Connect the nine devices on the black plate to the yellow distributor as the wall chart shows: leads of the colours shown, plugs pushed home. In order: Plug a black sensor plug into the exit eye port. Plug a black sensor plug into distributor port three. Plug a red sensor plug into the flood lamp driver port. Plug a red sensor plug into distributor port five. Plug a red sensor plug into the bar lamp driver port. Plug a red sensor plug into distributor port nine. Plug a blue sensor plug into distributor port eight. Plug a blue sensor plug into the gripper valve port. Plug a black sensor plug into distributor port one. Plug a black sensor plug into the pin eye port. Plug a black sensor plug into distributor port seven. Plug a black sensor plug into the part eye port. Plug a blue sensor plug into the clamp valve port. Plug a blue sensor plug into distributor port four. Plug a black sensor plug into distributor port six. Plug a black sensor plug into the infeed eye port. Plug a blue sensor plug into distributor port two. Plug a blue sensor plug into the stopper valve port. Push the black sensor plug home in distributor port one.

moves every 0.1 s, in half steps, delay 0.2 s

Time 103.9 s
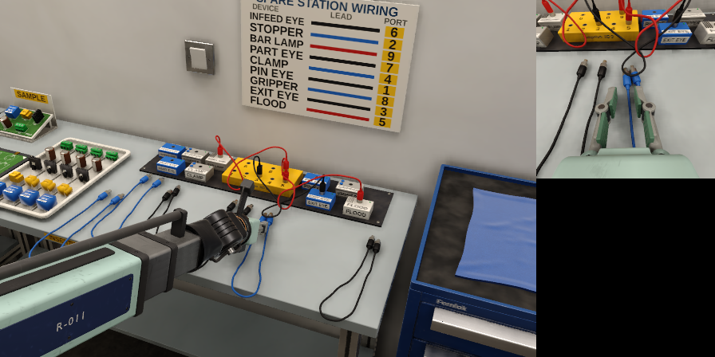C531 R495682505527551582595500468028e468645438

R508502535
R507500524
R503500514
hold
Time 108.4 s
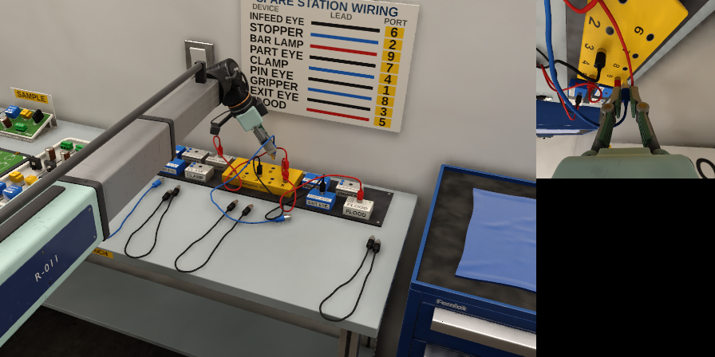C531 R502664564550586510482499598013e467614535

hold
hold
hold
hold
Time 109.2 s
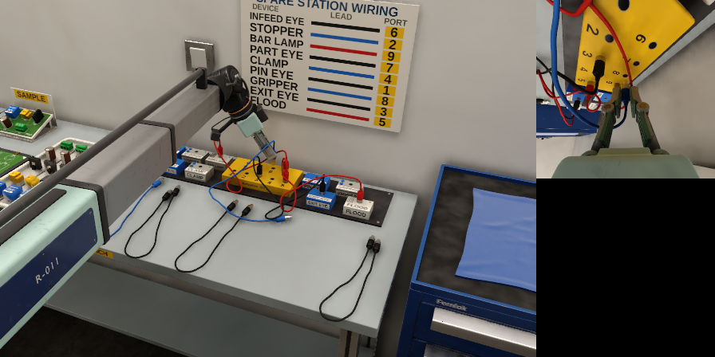C531 R502666564549587509482500598013e467616535

R503512501
R503518501
R502520499
R500522500
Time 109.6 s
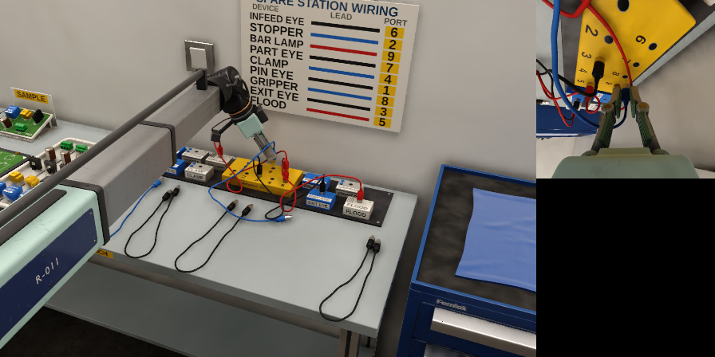C531 R503668564549587509482500598013e468617535

R500524500
R500526500
R500530500
R501528502
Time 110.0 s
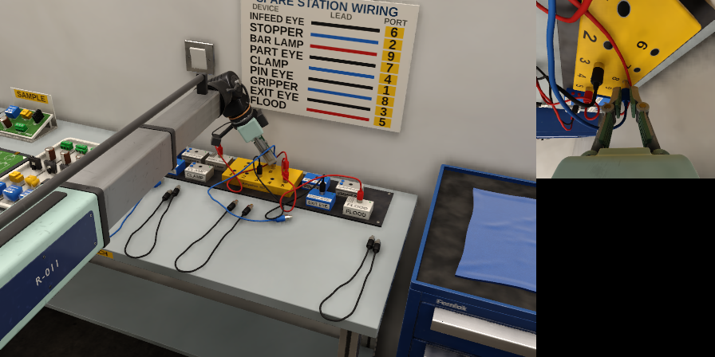C531 R502670564550586509482500598013e467620535

R501528502
R501526502
hold
R501512502
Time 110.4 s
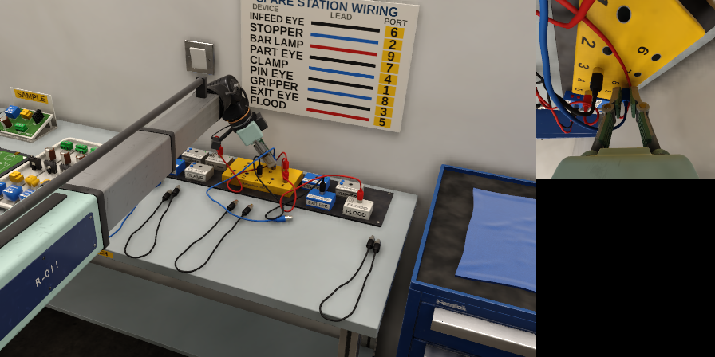C531 R502671564551586510482500598013e467621535

R501504502
R501498502
R501496502
hold
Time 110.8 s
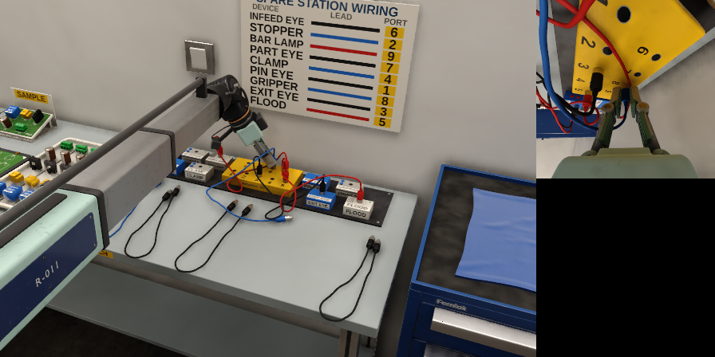C531 R502671564550586509482500598013e467621535

hold
R500502500
R500508500
hold
hold
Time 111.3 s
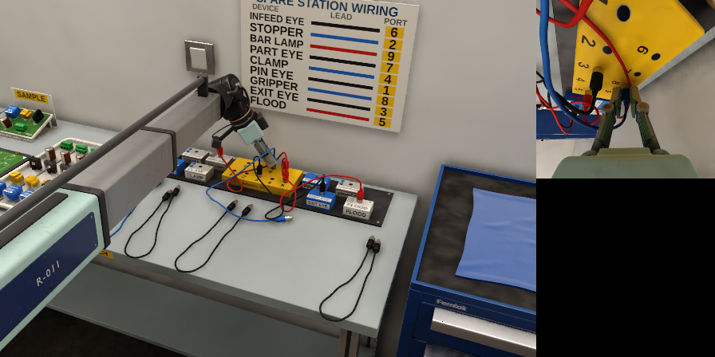C531 R503671564549587509482500598013e468621535

hold
R501508502500500500514
hold
hold
hold
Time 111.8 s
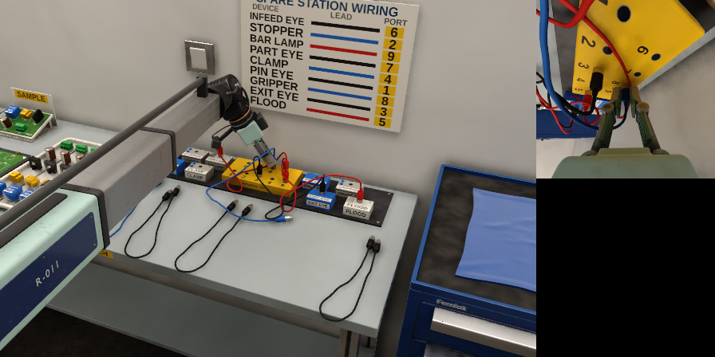C531 R502671564550586509482500598013e467621535

hold
R499500498
hold
hold
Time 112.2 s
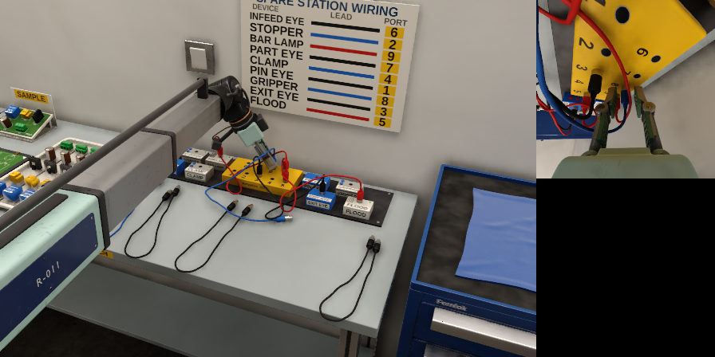C531 R503672564550586509482500598027e467622535

hold
R495482498
R489460497
R481428495
R474404491497496499500
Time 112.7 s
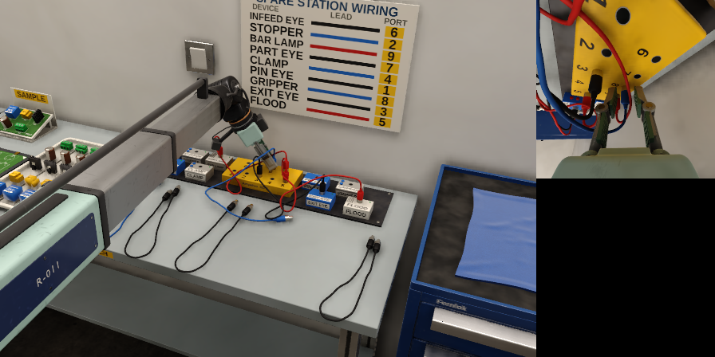C531 R502671564550586509482500598027e467620535

R471394477487478494500
R473400460472456486500
R477422444458434478500
R485450437447422475500
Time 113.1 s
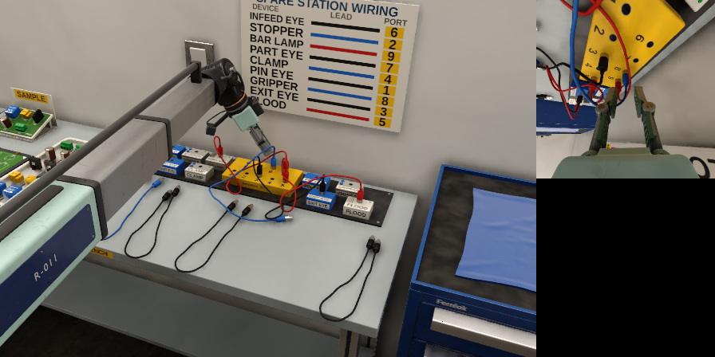C531 R498657562550586509476504597027e462606532

R491472432440416472500
R495488430436416472500
R496496429431416472500
R496500429429418471500
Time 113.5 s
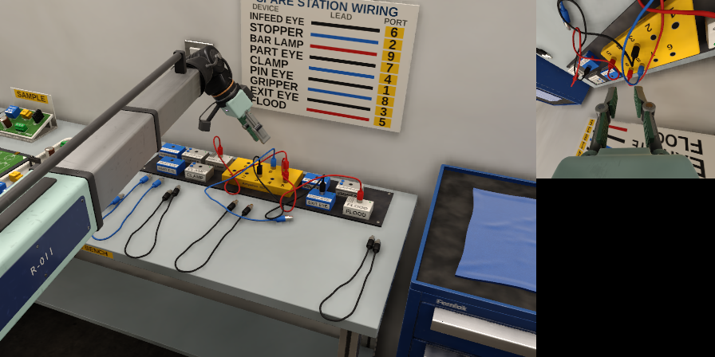C531 R496649552558581508442534574027e456603522

R498502428427420472500
R498502428423422474500
R498502428421424474500
R499504429419426475500
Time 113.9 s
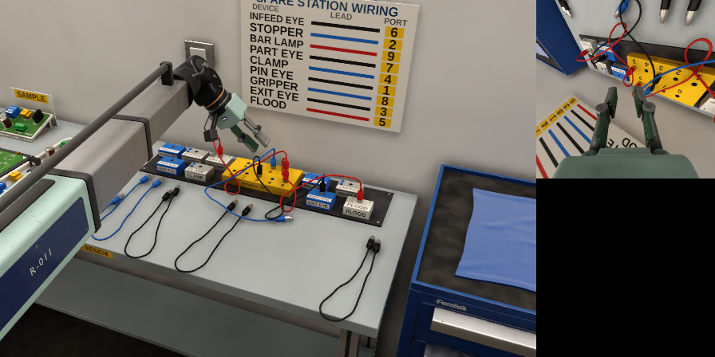C531 R495648541567574506427564524027e451607511

R497508430417430476500
R497512430415432477500
R498518432411434477500
R499526434409436478500
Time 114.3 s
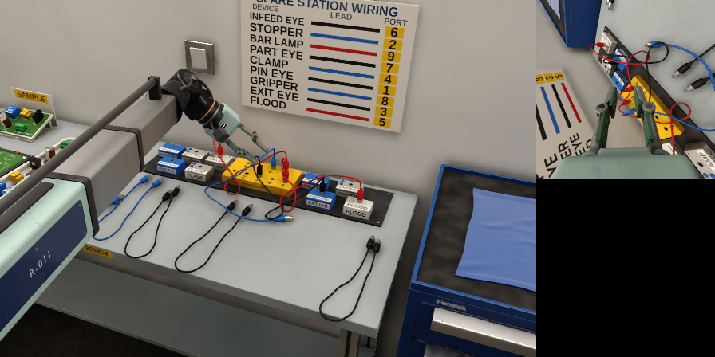C531 R495649529574567504439570464027e447612502

R499536441408440479500
R498544448407442482500
R499552457411448484500
R499560466418454485500
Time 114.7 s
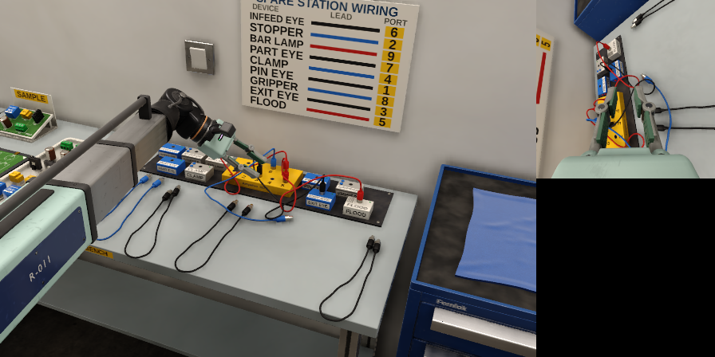C531 R495653519581558500467546417027e443620494

R499566478436464488500
R499566487457476492500
R499556494476488498500
R501538497
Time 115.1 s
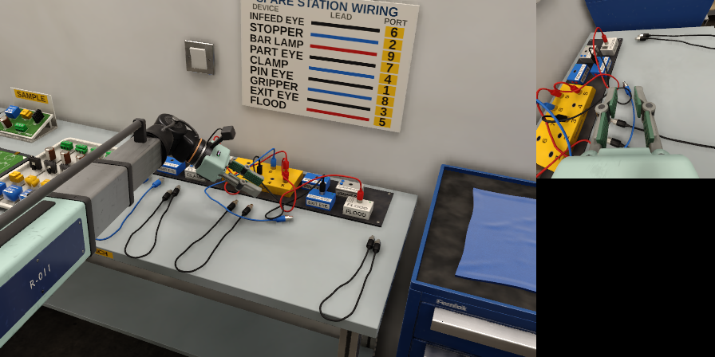C531 R495663514586551497492507401027e441632491

R500522500496498500500
R500510500
hold
hold
